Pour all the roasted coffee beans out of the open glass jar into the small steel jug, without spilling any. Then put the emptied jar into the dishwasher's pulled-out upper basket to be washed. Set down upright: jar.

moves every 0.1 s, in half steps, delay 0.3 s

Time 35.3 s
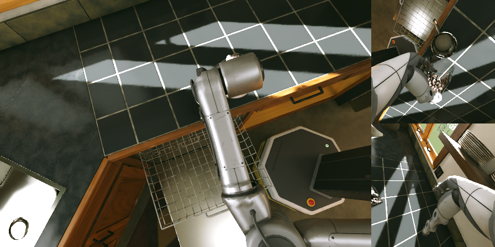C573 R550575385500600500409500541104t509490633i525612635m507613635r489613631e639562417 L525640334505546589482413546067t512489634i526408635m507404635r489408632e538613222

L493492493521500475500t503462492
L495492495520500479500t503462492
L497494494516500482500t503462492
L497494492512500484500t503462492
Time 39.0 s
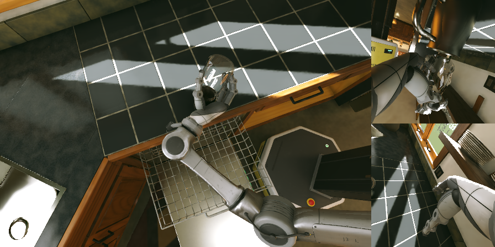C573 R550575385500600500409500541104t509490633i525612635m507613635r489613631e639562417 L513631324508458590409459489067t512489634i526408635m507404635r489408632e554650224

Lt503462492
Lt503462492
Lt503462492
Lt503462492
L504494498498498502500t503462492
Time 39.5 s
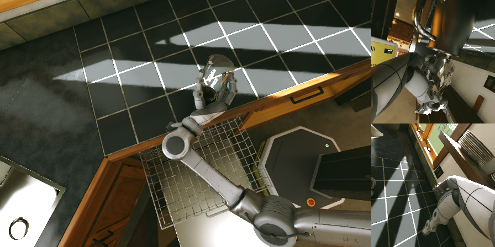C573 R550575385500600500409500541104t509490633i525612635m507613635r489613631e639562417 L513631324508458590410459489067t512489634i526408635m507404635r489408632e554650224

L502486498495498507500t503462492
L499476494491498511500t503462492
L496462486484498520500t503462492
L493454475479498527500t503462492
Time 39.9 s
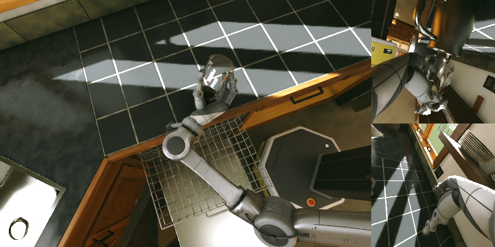C573 R550575385500600500409500541104t509490633i525612635m507613635r489613631e639562417 L513630324507459591410458488067t512489634i526408635m507404635r489408632e554650224

L487454463476498529500t503462492
L482458452475498527500t503462492
L478464440475496527500t503462492
L473474433476496529500t503462492
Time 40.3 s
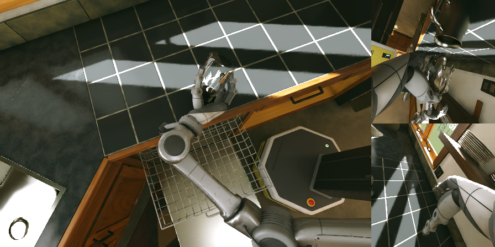C573 R550575385500600500409500541104t509490633i525612635m507613635r489613631e639562417 L511623321511472595418443493067t512489634i526408635m507404635r489408632e549642218

L473482429476498529500t503462492
L470490427475498527500t503462492
L470498425473496528500t503462492
L470508427473496528500t503462492
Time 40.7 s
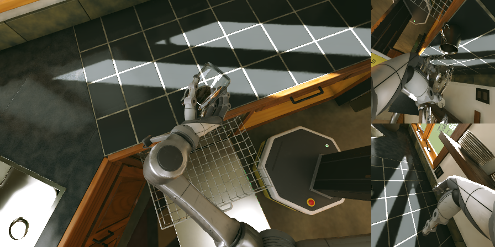C573 R550574385500600500409500541104t509490633i525612635m507613635r489613631e639562417 L505618307512493599433426503067t512489634i526408635m507404635r489408632e545628207

L472514427475498527500t503462492
L472522427473498528500t503462492
L475530431473496528500t503462492
L476536437473496528500t503462492
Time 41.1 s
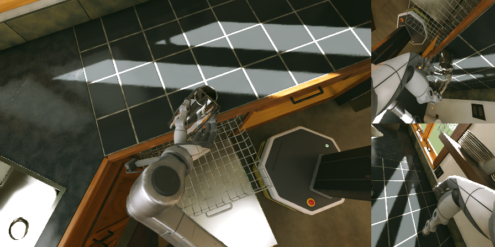C573 R550574385500600500409500541104t509490633i525612635m507613635r489613631e639562417 L498620291509515598450415517067t512489634i526408635m507404635r489408632e544616196

L478544440473496528500t503462492
L478550442473496528500t503462492
L481552446473496526500t503462492
L483556450471496526500t503462492
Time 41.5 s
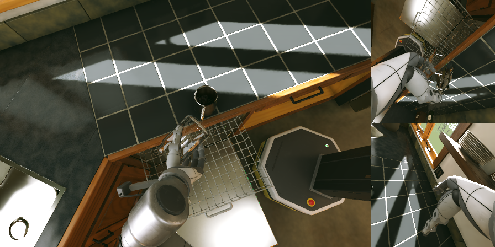C573 R550574385500600500409500541104t509490633i525612635m507613635r489613631e639562417 L491629276501535594468411534067t512489634i526408635m507404635r489408632e547609187

L486562455471496526500t503462492
L489564459473496526500t503462492
L489566465473496526500t503462492
L492570469471496526500t503462492
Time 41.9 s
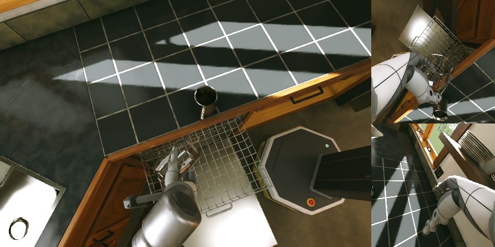C573 R550574385500600500409500541104t509490633i525612635m507613635r489613631e639562417 L486643264490553584485415551067t512489634i526408635m507404635r489408632e551607179

L494572472471496526500t503462492e504518499
L495574476471496526500t503462492
L495578478471494526500t503462492
L496578482471494526500t503462492
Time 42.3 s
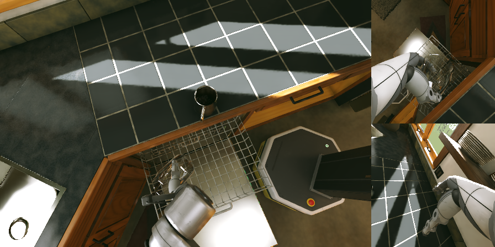C573 R550574385500600500409500541104t509490633i525612635m507613635r489613631e639562417 L482659255476566572499426567067t512489634i526408635m507404635r489408632e553607175

L500580486471496526500t503462492
L501580490471496526500t503462492
L501580492471494524500t503462492
L501582494471494524500t503462492
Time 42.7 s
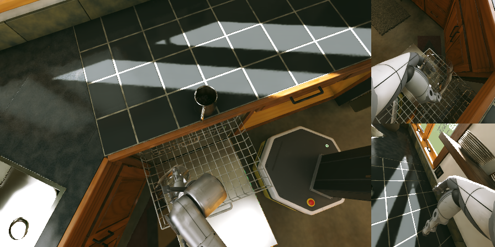C573 R550574385500600500409500541104t509490633i525612635m507613635r489613631e639562417 L480677250461573556510443582067t512489634i526408635m507404635r489408632e554612176

L503584496471496524500t503462492
L503584496471496524500t503462492
L504584498471494526500t503462492
L506586499471494524500t503461492e488556578
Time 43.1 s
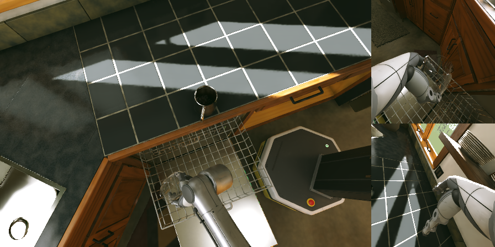C573 R550574385500600500409500541104t509490633i525612635m507613635r489613631e639562417 L478696247446575538517465592067t512489634i526408635m507404635r489408632e552620182

L508588501469494524500t503461492e478538598
L504586503475496521500t503461492e474526612
L502588502485496512500t503461492e484528607
L502578500493496505500t503461492e495528589
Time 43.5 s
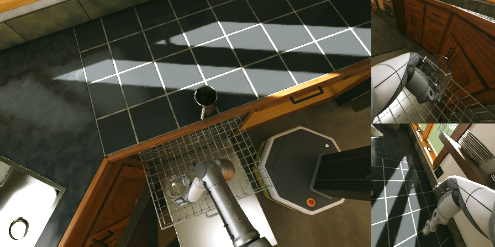C573 R550574385500600500409500541104t509490633i525612635m507613635r489613631e639562417 L478716245432570521518489598067t512490634i526408635m507405635r489408632e551632194

L506556499t503461492e502522564
L504528499t503461492e501512542
Lt503461492
Lt503461492
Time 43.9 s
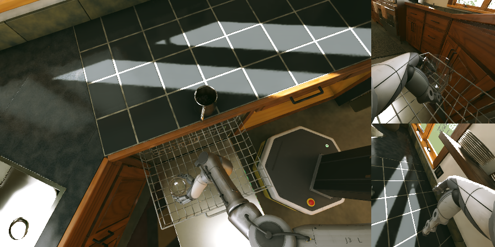C573 R549575385500600500409500541104t509490633i525612635m507613635r489613631e639562417 L478735245426566513518500598067t512490634i526408635m507405635r489408632e548638214

L502496500t503461492
L502498500t503461492
L502502500t502461492
L502510500t502461492e502510518
R504498499 L502520500t502461492e506512528
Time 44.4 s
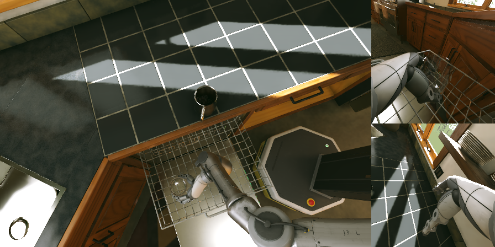C573 R550574385500600500409500541104t509490633i525612635m507613635r489613631e639562417 L478737245426566513517500599067t512490634i526408635m507405635r489408632e548640219

L502526502t502461492e507514535
L502526502t502461492e509516537
L502520502502500500500t502461492e508514531
L502512500t502461492e505510526
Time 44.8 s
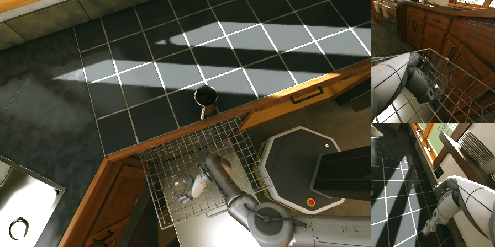C573 R550574385500600500409500541104t509490633i525612635m507613635r489613631e639562417 L478740245426566512517500599067t512490634i526408635m507405635r489408632e548641222

L502508500t502461492e505508522
Lt502461492e502506516
Lt502461492
L504502499t501478498i499512500m500508500r500503500
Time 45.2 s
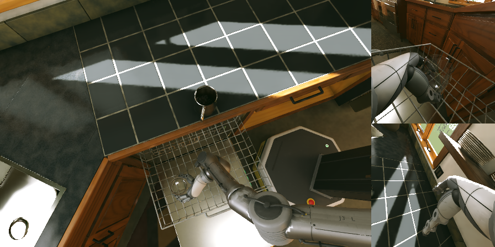C573 R550575385500600500409500541104t509490633i525612635m507613635r489613631e639562417 L477746245426566513517499599067t512490634i526409635m507405635r489408632e550644228

Lt500498500i500501500m500501500r500501500
L504500498t500501500i500499500m500499500r500499500e500500512
hold
L504498499t500499500m500499500r500499500
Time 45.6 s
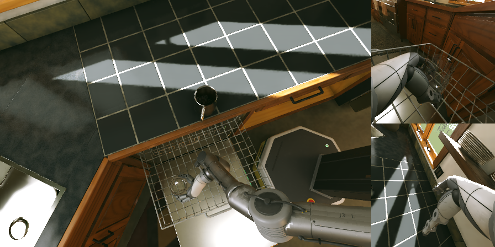C573 R550575385500600500409500541104t509490633i525612635m507613635r489613631e639562417 L477746246426566513517499599067t512490634i526408635m507405635r489408631e550643229

Lt500499500i499499500m500499500r500498500
Lt500503500i499496500m500495500r500495500
Lt499508500i499492500m500493500r500492500
Lt498511499i499490500m500491500r500491500
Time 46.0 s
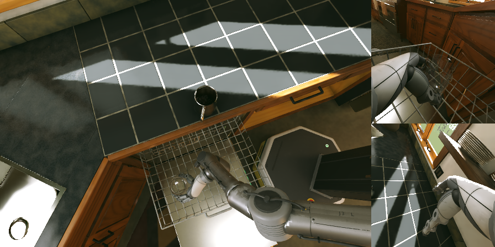C573 R550575385500600500409500541104t509490633i525612635m507613635r489613631e639562417 L478746245426566513517499599072t512493634i527406635m507403635r489407631e549643230

Lt498510500i499490500m500490500r500490500
L506492499t499508500m500492500r500490500
L512484498498500500500t499507499i500496500r500492500
L520468495i500496499e484468498
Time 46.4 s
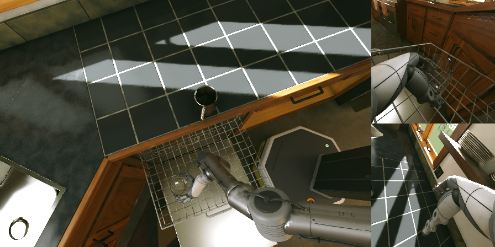C573 R550574385500600500409500541104t509490633i525612635m507613635r489613631e639562417 L478746245426566513517499599087t510500634i525398636m507395635r489399632e549643230

L529454494t500502500e477452491
L531442494e475446477
L533436494i500499500e476444473
L531430494
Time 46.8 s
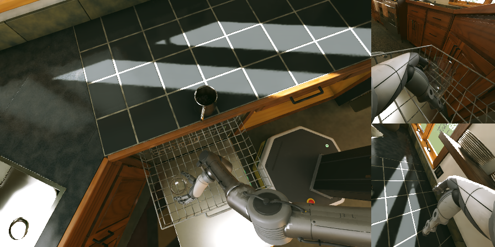C573 R550574385500600500409500541104t509490633i525612635m507613635r489613631e639562417 L480743245426566513517500599104t509510633i525390635m507388635r488388632e547639229

L529424494
L528416494
L526412495
L522410495
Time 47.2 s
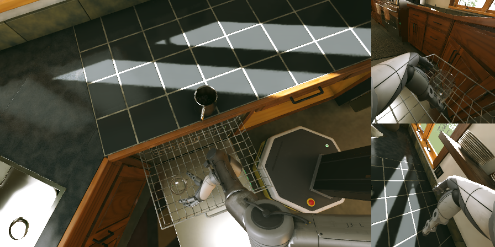C573 R550574385500600500409500541104t509490633i525612635m507613635r489613631e639562417 L487729244426566513517500598104t509510633i525387635m507387635r489387632e541625222

L518410496
L512426498
L508448499
L504470499
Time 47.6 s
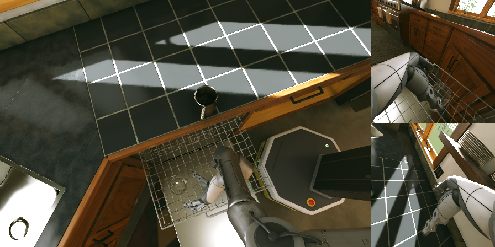C573 R550575385500600500409500541104t509490633i525612635m507613635r489613631e639562417 L493710243426566513517500599104t509510633i525388635m507387635r489387632e538610215

hold
hold
hold
hold
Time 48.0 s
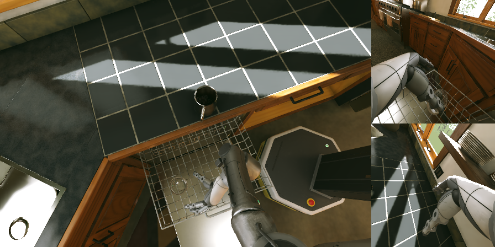C573 R550574385500600500409500541104t509490633i525612635m507613635r489613631e639562417 L495699242426566513517500599104t509510633i525388635m507387635r489387632e538601211

hold
hold
hold
hold
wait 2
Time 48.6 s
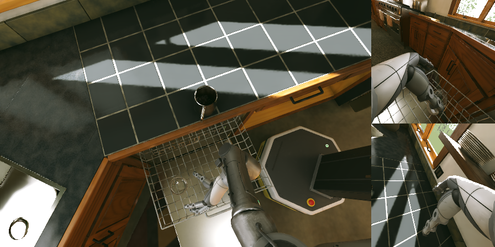C573 R550574385500600500409500541104t509490633i525612635m507613635r489613631e639562417 L494699242426566513517500599104t509510633i525388635m507387635r489387632e538601211

hold
hold
hold
hold
hold
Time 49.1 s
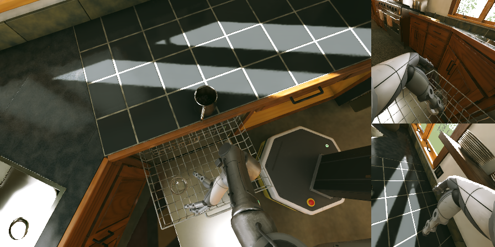C573 R550574385500600500409500541104t509490633i525612635m507613635r489613631e639562417 L494699242426566513517500599104t509510633i525388635m507387635r489387632e538601211

hold
hold
hold
hold
hold
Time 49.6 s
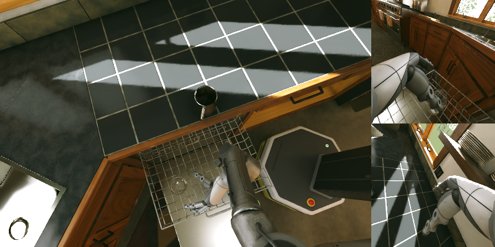C573 R550574385500600500409500541104t509490633i525612635m507613635r489613631e639562417 L494699242426566513517500599104t509510633i525388635m507387635r489387632e538601211

done
